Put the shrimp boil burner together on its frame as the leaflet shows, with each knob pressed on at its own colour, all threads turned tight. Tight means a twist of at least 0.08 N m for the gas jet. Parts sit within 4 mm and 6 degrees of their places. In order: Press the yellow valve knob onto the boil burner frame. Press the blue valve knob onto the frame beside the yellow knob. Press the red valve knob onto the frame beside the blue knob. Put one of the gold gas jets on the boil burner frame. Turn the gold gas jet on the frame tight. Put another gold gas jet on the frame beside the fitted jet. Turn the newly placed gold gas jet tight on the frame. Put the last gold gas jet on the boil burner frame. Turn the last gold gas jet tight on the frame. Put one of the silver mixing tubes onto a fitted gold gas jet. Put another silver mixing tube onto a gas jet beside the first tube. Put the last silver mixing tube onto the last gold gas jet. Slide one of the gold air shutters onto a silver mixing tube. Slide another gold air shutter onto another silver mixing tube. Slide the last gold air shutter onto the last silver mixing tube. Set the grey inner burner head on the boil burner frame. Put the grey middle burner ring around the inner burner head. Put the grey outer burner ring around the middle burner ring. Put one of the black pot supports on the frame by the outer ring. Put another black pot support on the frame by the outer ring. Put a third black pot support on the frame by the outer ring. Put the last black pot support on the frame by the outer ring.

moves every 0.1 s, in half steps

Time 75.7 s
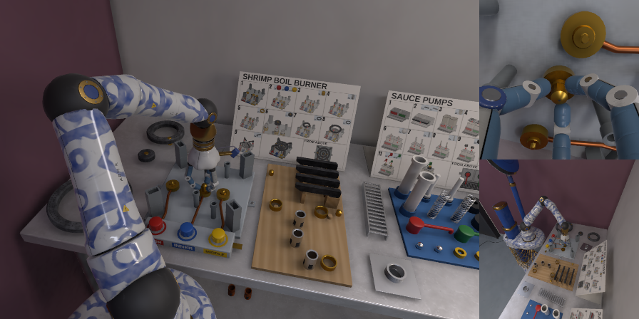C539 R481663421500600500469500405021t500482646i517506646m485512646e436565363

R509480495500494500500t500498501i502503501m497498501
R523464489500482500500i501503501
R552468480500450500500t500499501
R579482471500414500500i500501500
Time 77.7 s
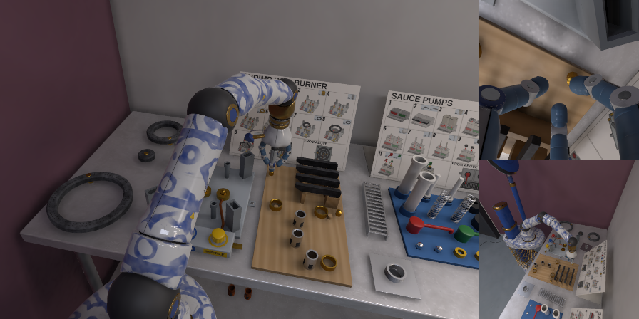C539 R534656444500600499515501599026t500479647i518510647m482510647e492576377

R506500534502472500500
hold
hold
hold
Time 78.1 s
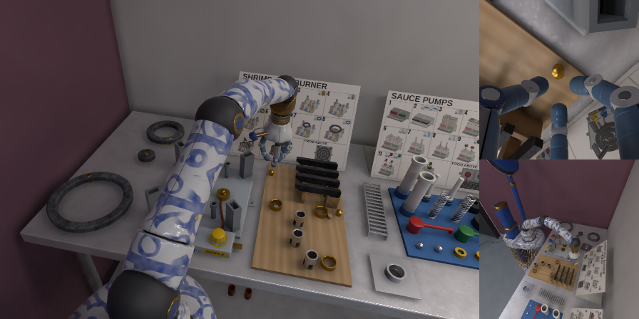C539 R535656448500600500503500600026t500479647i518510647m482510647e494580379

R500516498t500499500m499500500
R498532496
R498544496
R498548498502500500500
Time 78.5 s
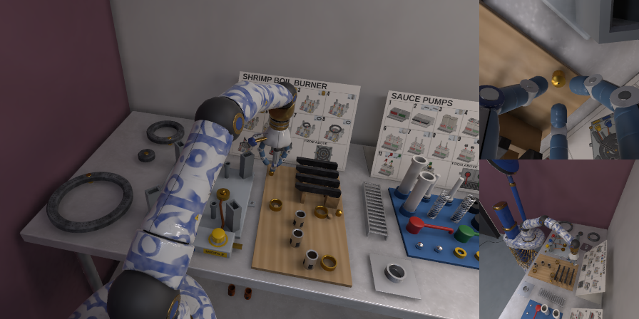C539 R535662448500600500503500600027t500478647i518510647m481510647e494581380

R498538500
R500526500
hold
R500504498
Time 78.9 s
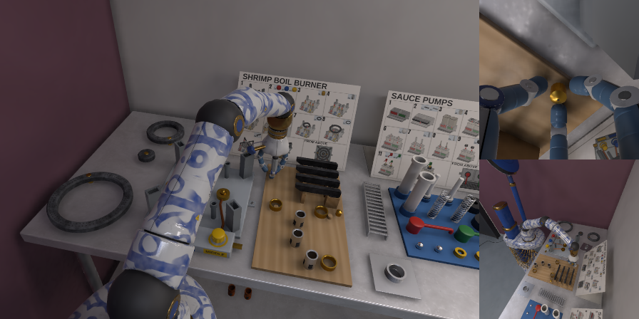C539 R535669448500600500503500600027t500478647i518510647m481511647e495582381

hold
hold
Rt500503500i497499500m503499500
Rt500505500i495497500m505498500
Rt500505500
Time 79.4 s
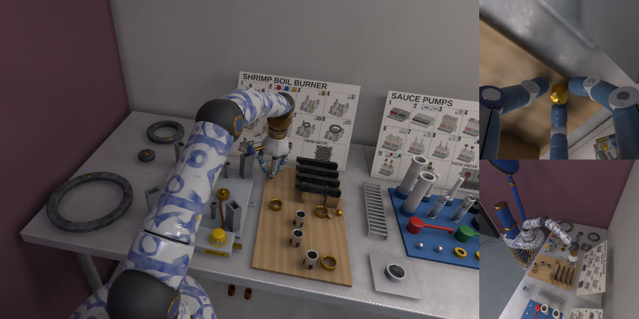C539 R535669448500600501503499600022t500481647i516509647m483510647e494582381

Rt500505500i495497500m505497500
Rt500502499i498499499m502498499
Rt500506497i492496496m508495496
Rt500511495i486492492m514492492
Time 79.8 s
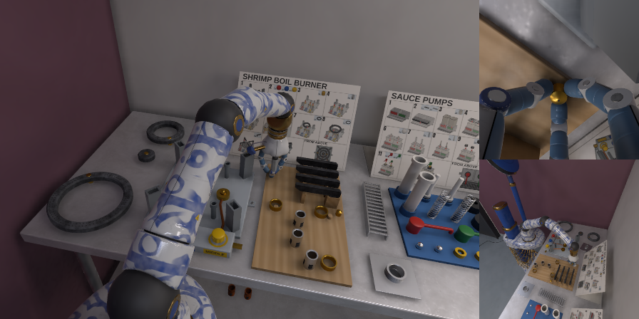C539 R535669448500600501503499600014t500485646i512507646m487508646e494582381

Rt500514493i483490489m517490489
R500496500
R500476500t500512494i484491490
R502454496500494500500m516491491
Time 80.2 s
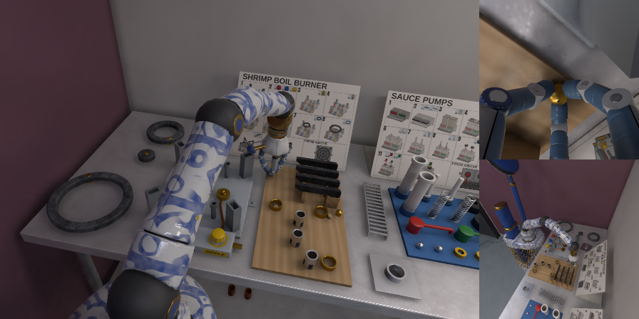C539 R535667448500600501503499600011t500486646i511506646m488507646e494581380

R503442470500472500500e489458475
R502444441498444500500e489434455
R498460426498418500500e496426442
R495484420498402500500e501432439
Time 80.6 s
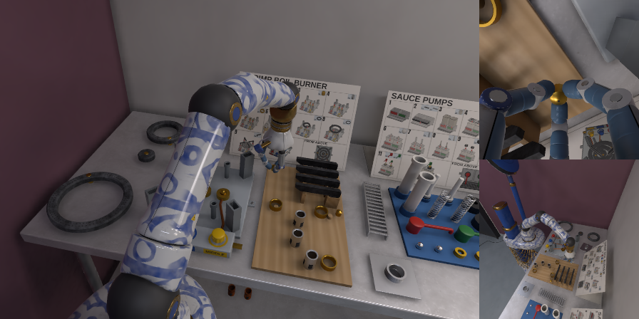C539 R535656438500600501466499594011t500486646i511506646m488507646e493569372

R490498425498396500500e502444441
R482498430498394500500
R473498439498394500500
R466498445498394500500
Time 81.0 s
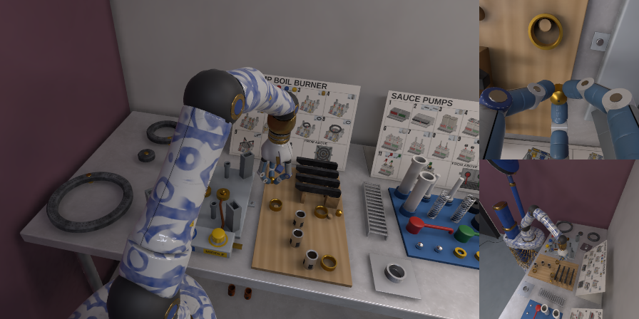C539 R531656423500600501410500543011t500486646i511506646m488507646e493558359

R457500454498396500500
R450500465498396500500
R443500476498394500500
R438500487498396500500
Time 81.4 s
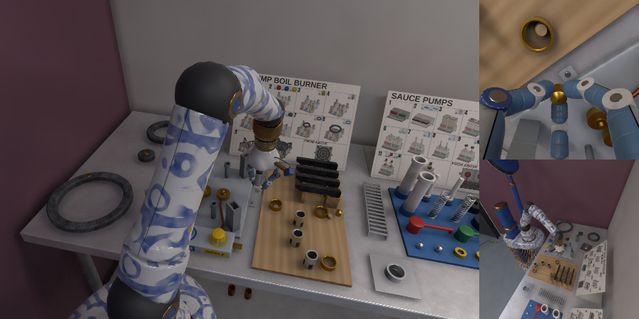C539 R521656415500600501406500467011t500486646i511506646m488507646e491552350

R433498497498396500500
R430498504498398500500
R429502512500406500500
R432506518500418500500
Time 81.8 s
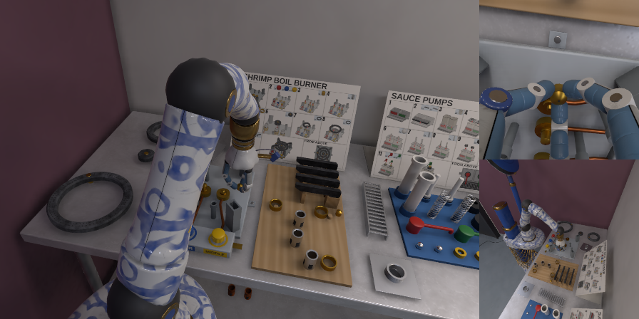C539 R506656415501600500453501412011t500486646i511506646m488507646e489550348

R440510519498432502500e523510506
R455520515498454502500e537516508
R475524509500476502500e529516509
R486516504502490500500m515490491e515508506
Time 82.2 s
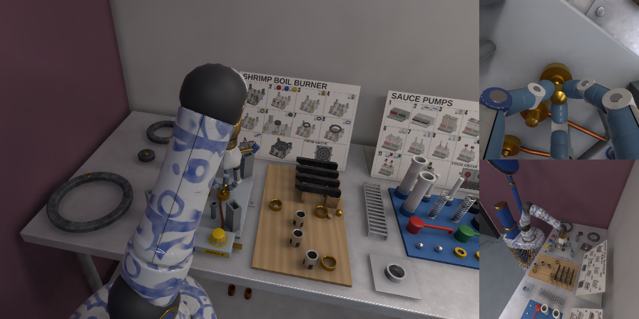C539 R496660418500600500488500401011t500486646i511506646m488507646e494552350

Re506502501
R500500500500500502500
hold
hold
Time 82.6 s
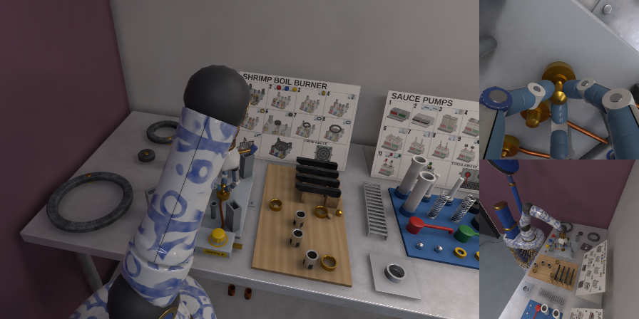C539 R496660419500600500490500401011t500486646i511506646m488507646e495553350

R502502500
R502506500i485492491
R500510500
R500512500500506500500
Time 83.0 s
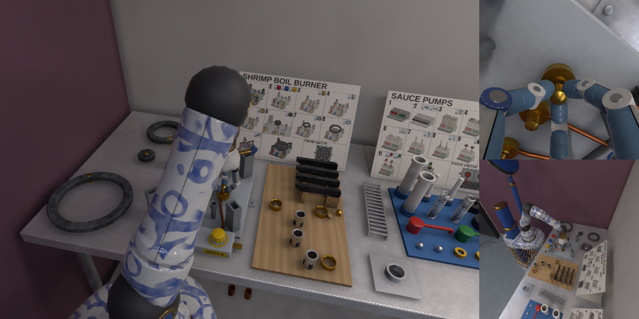C539 R496662419500600500489500401011t500486646i511506646m488507646e496553351

R500508500500534500500
R500502500500568500500
R500502500500594500500
R500502500500612500500
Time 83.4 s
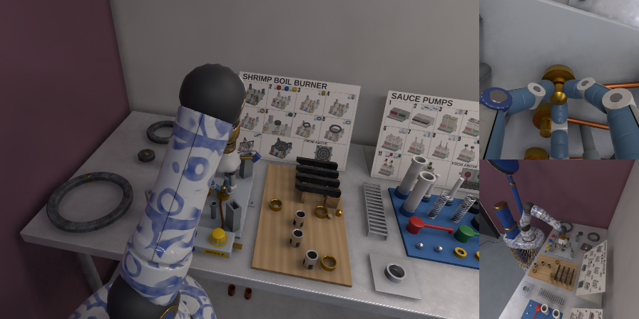C539 R496662419499600500448500414011t500486646i511506646m488507646e493553351

R500502500500618500500
R500502500500620498500i485493492m514490491
R500502500500620498500
R500502502500622500500
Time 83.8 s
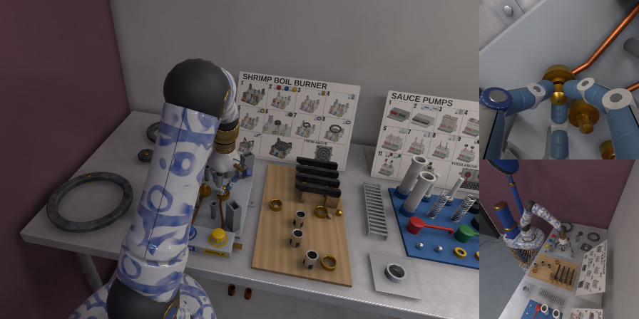C539 R496662418500600500401500484011t500486646i511506646m488507646e487552353

R500502502500622500500
R500502500500620500500
R500502500502618500500
R502502500502620500500
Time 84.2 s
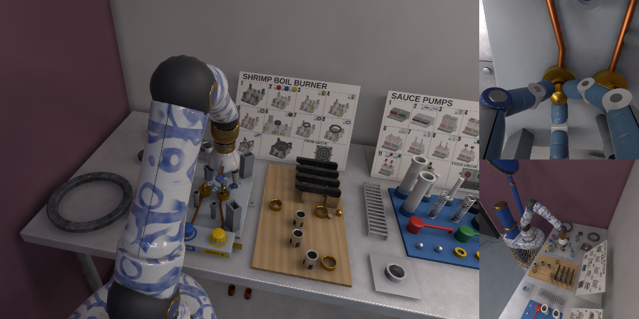C539 R495662419500600500425500566011t500486646i511507646m488507646e482551354

R502502500500622500500
R500502500500620500500
R500502500500620500500
R502502500500622500500
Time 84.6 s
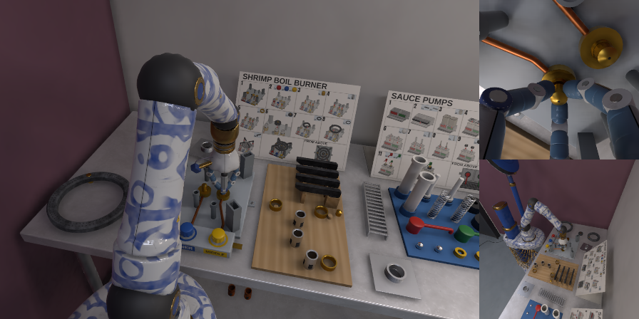C539 R495662419500600500503500600011t500486646i511507646m488507646e477552355

R502502500500622500500
R502502500500620500500
R500502500500620500500
R500502498500620500500
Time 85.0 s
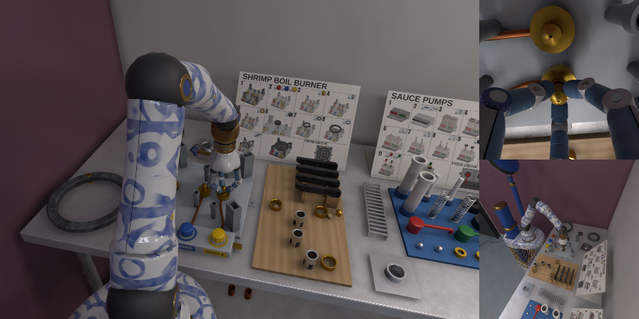C539 R496663419500600500579500561011t500486646i512507646m488507646e472552357

R500502498500620500500
R500502498500620500500
R500502498500620500500
R500502498500620500500
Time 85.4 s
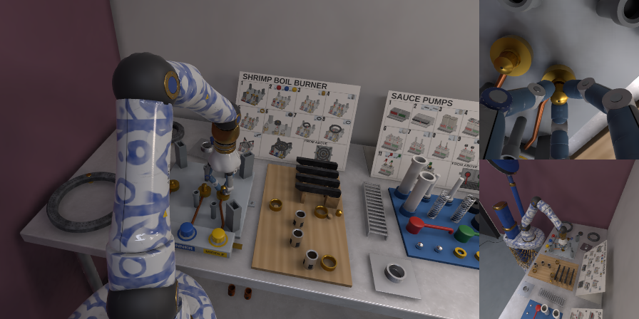C539 R496663419499600500598501478011t500486646i512507646m488507646e467553358

R500502498500620500500
R500502498500620498500
R500500498500620498500
R500498500500620500500
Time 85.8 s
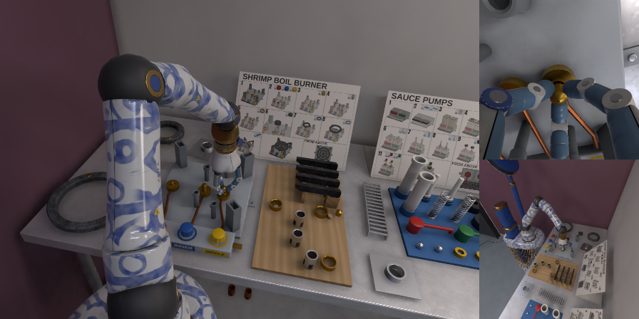C539 R496663419500600500555500417011t500486646i512506646m488507646e460555360

R500496500500620500500
R500494500500612500500
R498494500500570500500
R500494500500526500500
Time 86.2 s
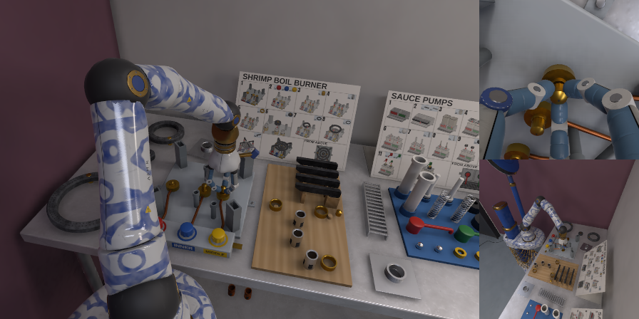C539 R496662419500600500474500403011t500486646i512507646m488507646e455557362

hold
hold
R500500500500500500500
hold
hold
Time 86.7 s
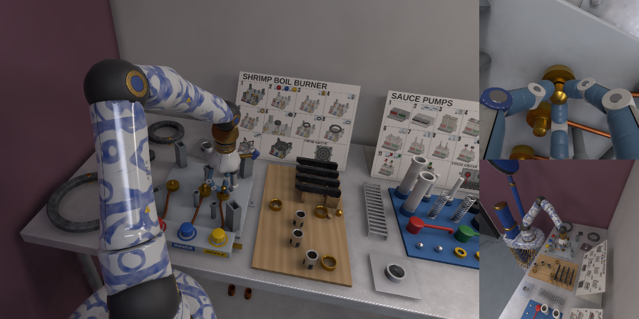C539 R496663419500600500471500404011t500486646i511507646m488507646e454558363

R500498500
R500500500i485491491
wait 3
R500498500t500511494i486492491m513491492
R500496500500494500500t500505498i493496497m506496497
R500494500500484500500t500499500i500500501m501500500
R500490500500458500500i501500500m499501500
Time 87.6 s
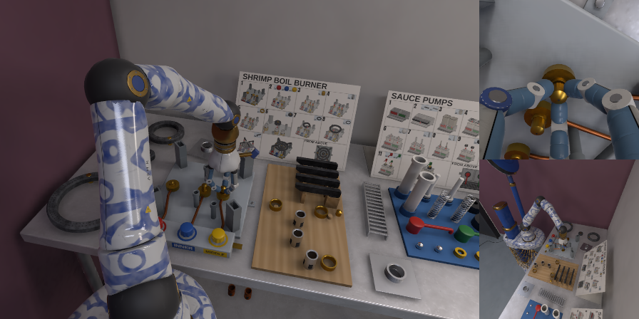C539 R496662419500600500480500402014t500485646i512508647m487508647e455557362

R500488498500430500500t500499499i501500499m499501499
R500488498500406500500t500498500i502500499m499501500
R500490500500390500500t500497500i503501500m497501500
R500494500500384500500t500497500i503502500m497502500
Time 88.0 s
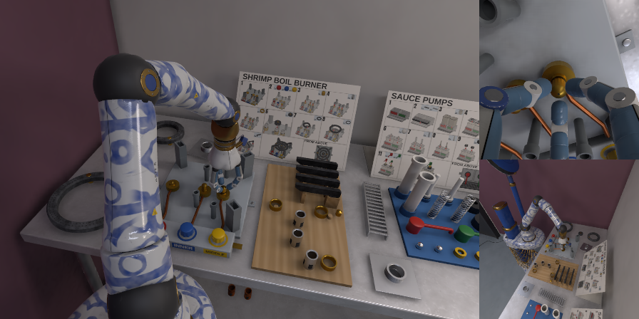C539 R496660419500600500540500409018t500483646i514508646m486509646e460554359

R500496500500384500500i504503500m497502500
R500500500500382500500t500498500m498501500
R500500500500382500500
R500500500498384500500m499500500
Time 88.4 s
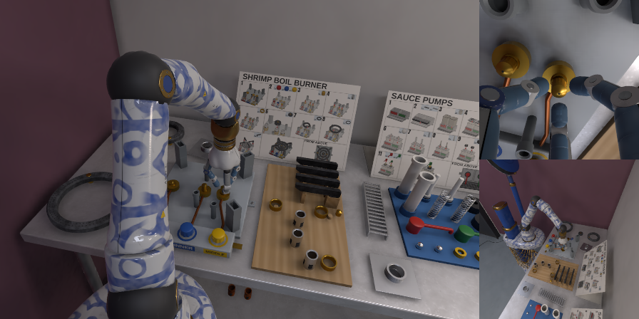C539 R496660419500600500598500482025t500480646i518510646m483510646e466552357

R500498500498382500500
R500498500500382502500
R500500498500382502500
R502500500500382500500
